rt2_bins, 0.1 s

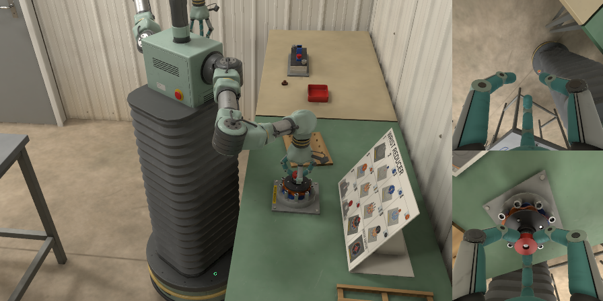R 37 -544 959, 0 0 -100, -93 37 0, 29, tips 0 -22 131, 15 9 132, -24 13 132. L 354 250 1196, 0 0 -100, 22 -97 0, 45, tips 0 31 147, 27 -15 147, -27 -15 147. Base. Camera -998 -1204 1965, 58 57 -59, 68 -73 -4

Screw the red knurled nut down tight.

0 129 129 128 128 128 130 207 128 126 129 132 129 130 124 130 130 128 128 128 128 128 128 174 128 128 128 128 128 128 128 128 128 128 128 128
